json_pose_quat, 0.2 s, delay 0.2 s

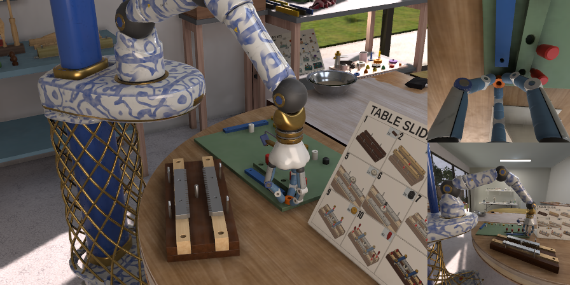R 592 -205 786, 0 1 -100, 87 49 1, 15, tips 0 -15 146, 14 7 146, -15 8 147. Base. Camera 937 -1207 1426, -43 80 -42, 89 45 -4
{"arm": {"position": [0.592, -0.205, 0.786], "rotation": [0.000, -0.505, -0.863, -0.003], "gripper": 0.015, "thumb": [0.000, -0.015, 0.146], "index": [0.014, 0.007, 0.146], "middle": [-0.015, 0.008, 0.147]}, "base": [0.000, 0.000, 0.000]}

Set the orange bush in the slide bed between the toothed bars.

{"arm": {"position": [0.579, -0.211, 0.799], "gripper": 0.001, "thumb": [0.000, -0.006, 0.141], "index": [0.001, 0.000, 0.139], "middle": [-0.001, 0.000, 0.139]}}
